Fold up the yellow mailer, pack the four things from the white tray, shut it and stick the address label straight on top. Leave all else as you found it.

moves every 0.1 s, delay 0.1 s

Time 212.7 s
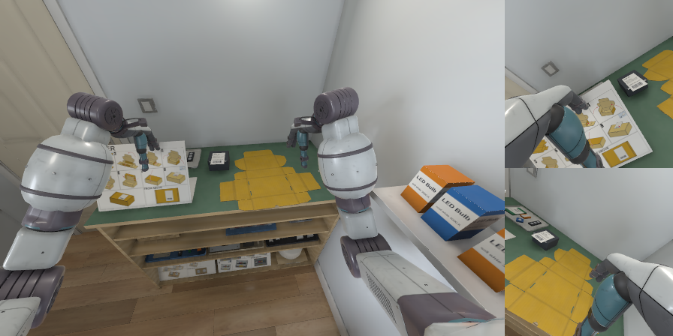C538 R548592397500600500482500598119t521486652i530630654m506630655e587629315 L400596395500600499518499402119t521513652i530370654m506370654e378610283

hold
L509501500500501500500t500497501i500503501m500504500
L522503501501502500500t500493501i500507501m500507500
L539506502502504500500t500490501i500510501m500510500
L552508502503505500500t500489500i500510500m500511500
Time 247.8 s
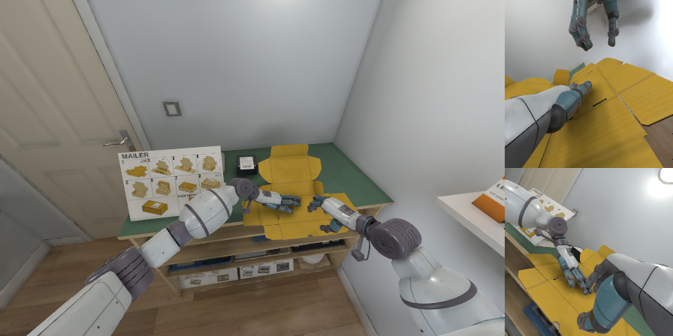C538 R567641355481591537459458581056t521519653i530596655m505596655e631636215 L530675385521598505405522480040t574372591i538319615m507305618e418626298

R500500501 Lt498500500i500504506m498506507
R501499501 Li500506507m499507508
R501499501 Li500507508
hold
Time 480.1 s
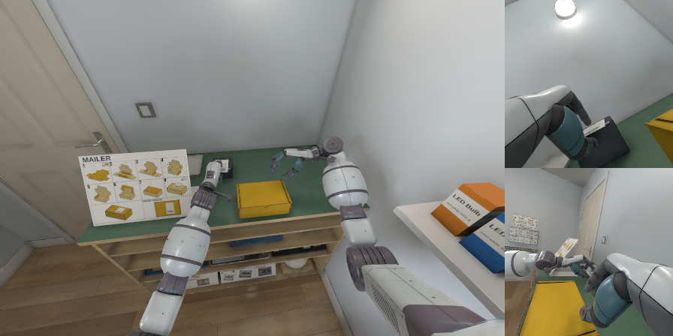C538 R535627407445581478419457540029t521533653i530583654m506583655e590635307 L459644429504561579505579439016t521467653i523417655m509446593e436655261

Lt500499501i500503500
Lt500496500i500506500
Lt500495500i500506500
Lt500494500i501506500
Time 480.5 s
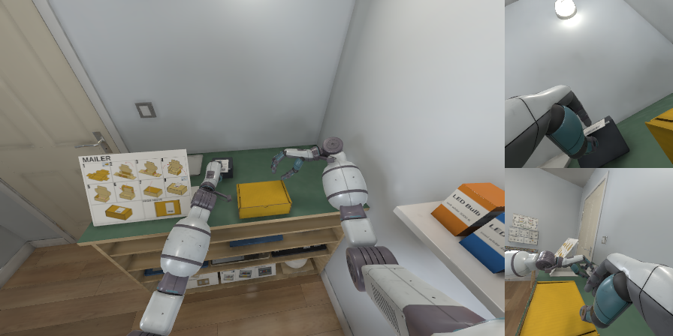C538 R535627407445581478419457540029t521533653i530583654m506583655e590635307 L459644429504561579505579439010t521464653i523422655m509446593e436655261

Li501506500
Lt500496500i501506500
Lt500495500i501506500
Lt500495500i501506500
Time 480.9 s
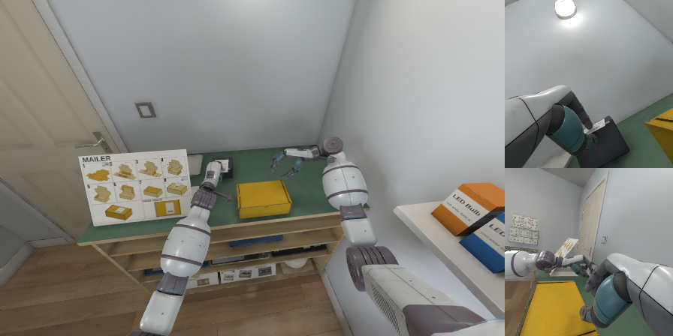C538 R535626407445581478419457540029t521533653i530583654m506583655e590635307 L459644429504561579505579439001t522459653i524429655m509446593e436655261

Lt500495500i501506500
Lt500495500i500502500
Lt500497499i500504498m500500499
Lt500494498i501508497m500500497
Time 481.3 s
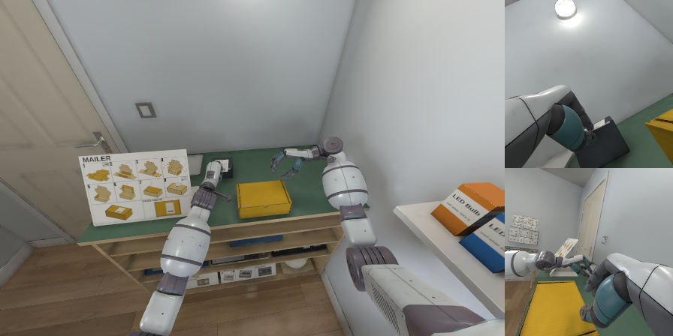C538 R535626407445581478419457540029t521533653i530583654m506583655e590635308 L459643429504561579505579439000t522456654i525433656m509446593e436655261

Lt501490496i502509496m500501496
Li501508497m500500496
Li501507497m500500496
Li501507497m500500496
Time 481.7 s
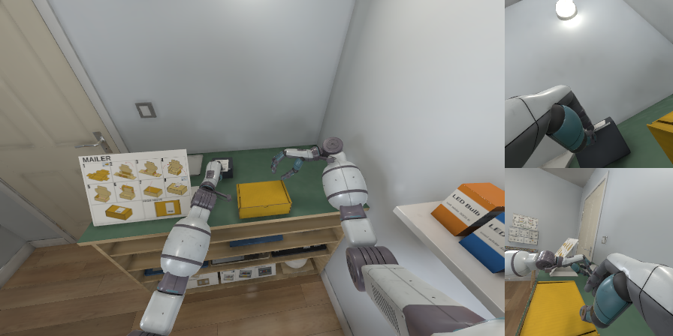C538 R535627407445581478419457540029t521533653i530583654m506583655e590635307 L459643429504560580505579439000t522454653i525435655m509446588e436655261

Lt501492498i502507497m500500496
hold
Li501508497m500500496
hold
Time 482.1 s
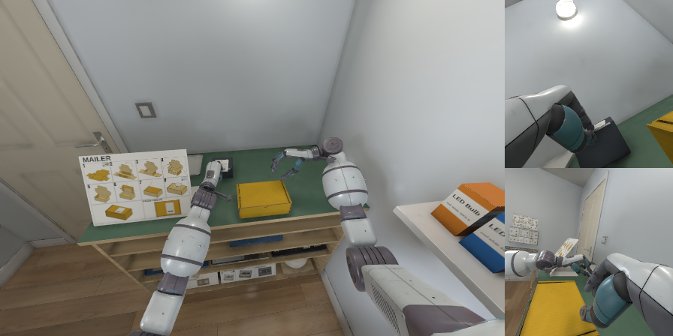C538 R535627407445581478419457540029t521533653i530583654m506583655e590635307 L459643429504560580505579439000t522454653i526434655m509446583e437655261

Lm500500496
L500502500
L500496500i501507497m500499498
L499489500499501500500
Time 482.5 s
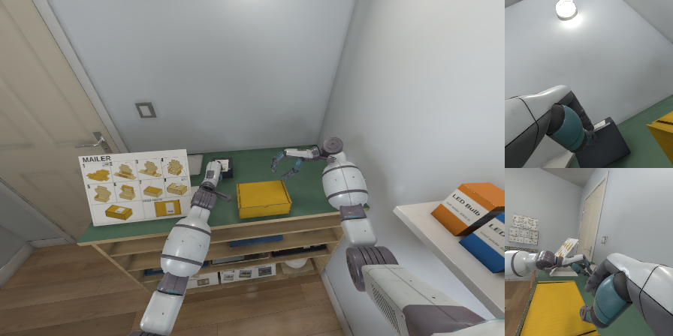C538 R535627407445581478419457540029t521533653i530583654m506583655e590635307 L459642429504561579505579439000t522454653i525435655m509445579e436655261

L500482500
L500478501e484493508
L500477501499500500500
L499477503
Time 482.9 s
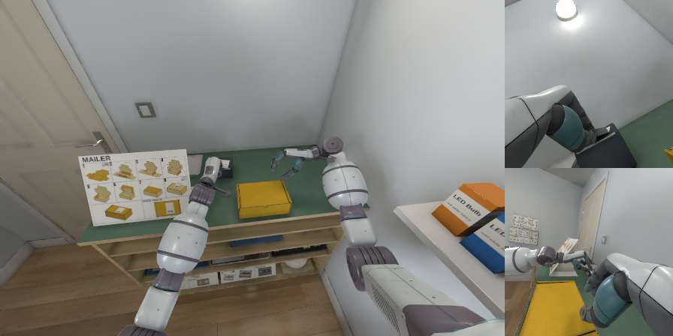C538 R535626407445581478419457540029t521533653i530583654m506583655e590635308 L459634430505561579505579439000t522454653i526439654m509445579e431652264

L501480503
L500480504
L500480503i500502498
L500479502
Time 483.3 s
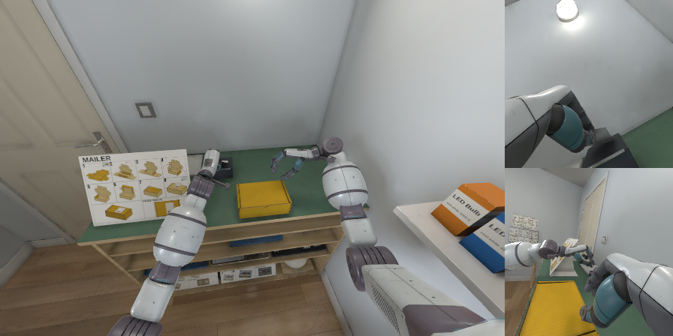C538 R535627407445581478419457540029t521533653i530583654m506583655e590635307 L459626431505562579505578438000t522454653i526439654m509445579e428650268

L500479502
L500481502
L500488502
hold
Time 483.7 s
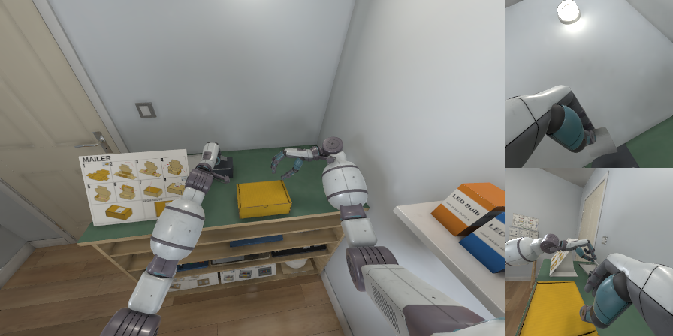C538 R535627407445581478419457540029t521533653i530583654m506583655e590635307 L459619432505562579505578438000t522454653i526439654m509445579e426648271

hold
hold
L508499494501499499500
L517499487e512507491
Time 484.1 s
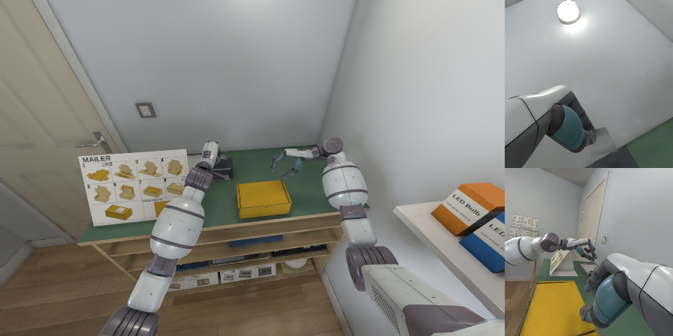C538 R535626407445581478419457540029t521533653i530583654m506583655e590635307 L460618431505561579505579439000t522454653i526439654m509445579e428648271

L527498479502498498500e511509487
L531496475503497497500e509509485
L534497472503496496500e511510484
L534496472503496496500t502491497i500501499e510508486
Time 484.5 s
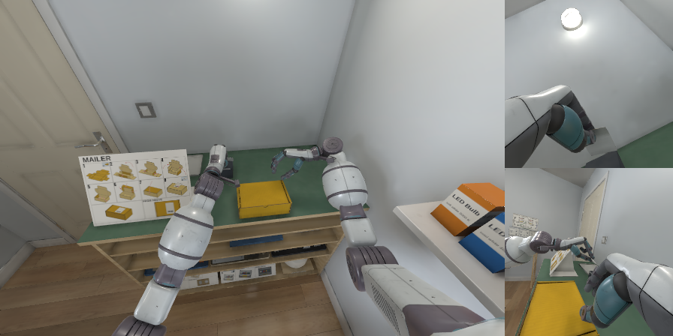C538 R535627407445581478419457540029t521533653i530583654m506583655e590635307 L472617422504558581511580441000t522454653i526439654m509445579e432652265

L535496472502497496500e507506489
L536497473502497497500e505505491
L535497473503497497500e502503494
L535496473503497497500e500502496
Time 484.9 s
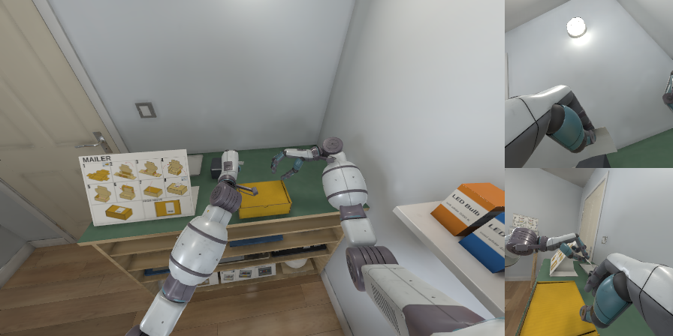C538 R535627407445581478419457540029t521533653i530583654m506583655e590635307 L486615411503555583517582445000t522454653i526439654m509445579e434654261

L534496473502497496500e498500500
L535497473502497496500e498498503
L535497473502497497500e497497506
L535497473503497497500e506500503
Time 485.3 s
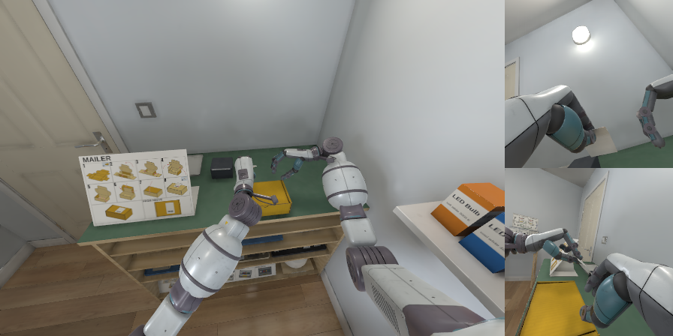C538 R535627407445581478419457540029t521533653i530583654m506583655e590635308 L501613399502552586524583449000t522454653i526439654m509445579e434654262

L533499474502497497500e519505495
L531503477502497497500e526508489
L524507484
L515514491501499499500
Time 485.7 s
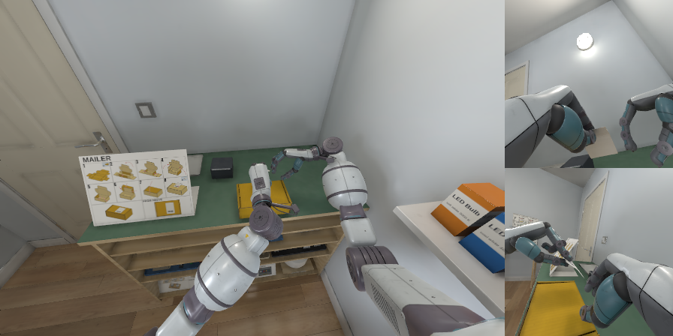C538 R535627407445581478419457540029t521533653i530583654m506583655e590635308 L513614390501549587529583453000t522454653i526439654m509445579e441656259

L506511498
L502505500
hold
hold
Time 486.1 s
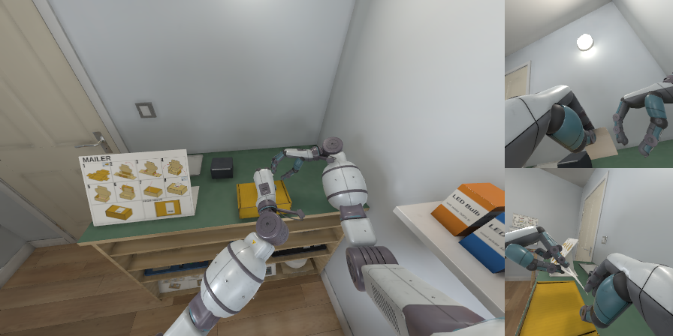C538 R535627407445581478419457540029t521533653i530583654m506583655e590635307 L515617389501548587530583454000t522454653i526439654m509445579e443657257

L499506499
L497512499
L496517499
L496516498
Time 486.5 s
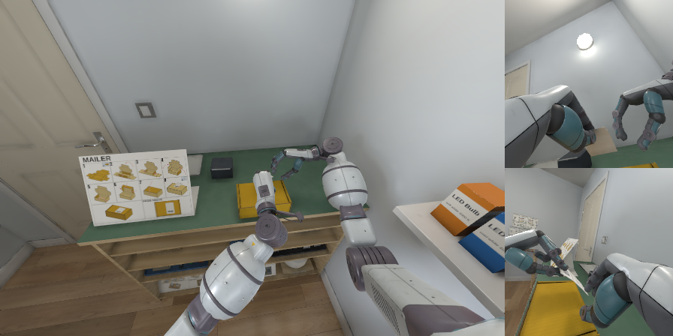C538 R535627407445581478419457540029t521533653i530583654m506583655e590635307 L514621389501549587530583453000t522454653i526439654m509445579e442658255

L498514496
L500512493
L501512491e496502492
L501513490
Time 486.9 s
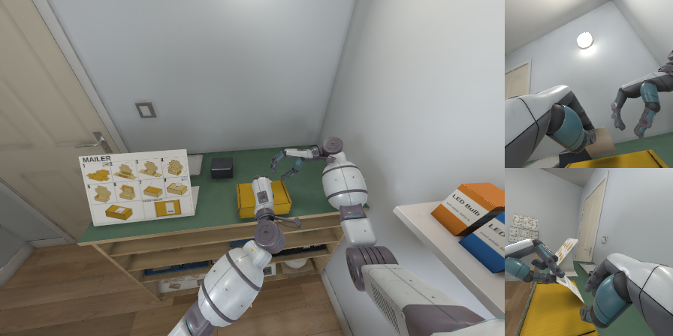C538 R535627407445581478419457540029t521533653i530583654m506583655e590635307 L513626386501549587530583453000t522454653i526439654m509445579e440659251

L501512491
L501512492
L501512492
L500513492
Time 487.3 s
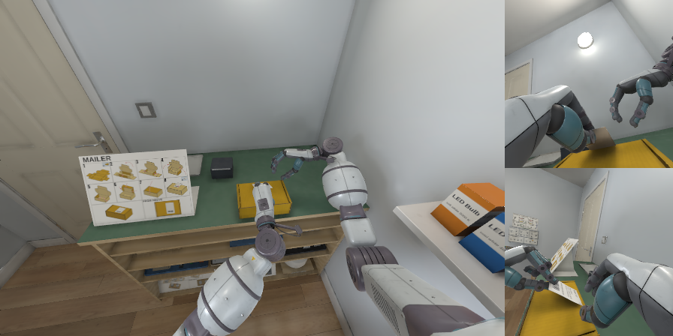C538 R535627407445581478419457540029t521533653i530583654m506583655e590635307 L514631383501549587530583453000t522454653i526439654m509445579e440660247

L500513491
L501513491
L501509493
Lt503490497i500500499
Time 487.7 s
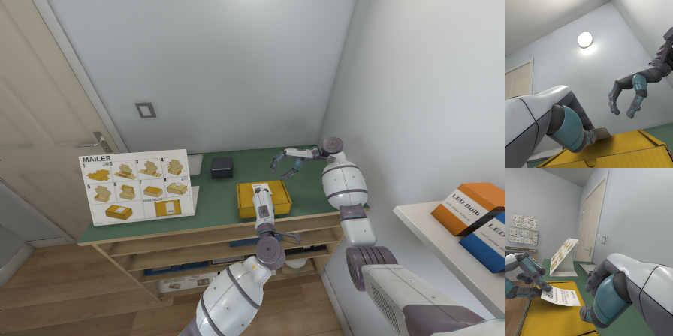C538 R535627407445581478419457540029t521533653i530583654m506583655e590635307 L514636379501548587529583454000t522454653i526439654m509445579e439661243

hold
hold
R493501498503497495500
R485501496507492490500
